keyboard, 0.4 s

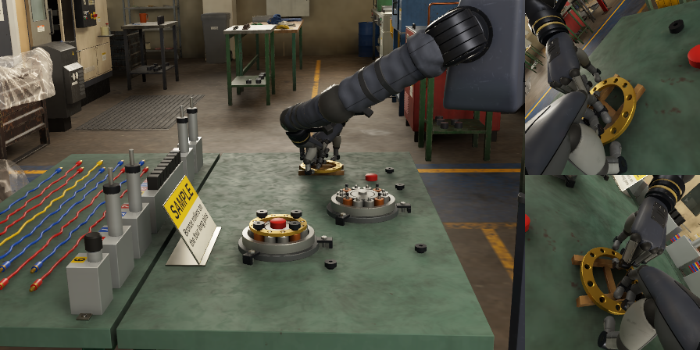R 193 574 2178, -5 100 -5, -67 -7 -74, 17, tips 17 24 106, 17 69 107, 6 44 74, -10 40 66, -21 39 60. L 143 575 2079, 3 100 6, -47 6 -88, 17, tips 17 -24 106, 17 -69 107, 6 -44 74, -10 -40 66, -21 -39 60. Base. Camera 1435, -1 27 96, 100 3 0

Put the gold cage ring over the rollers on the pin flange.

R> a1 f2 x1 thumb 0 2 1 index 0 -2 0 L> d1 f1 x1 thumb 0 -3 0 index 0 3 0
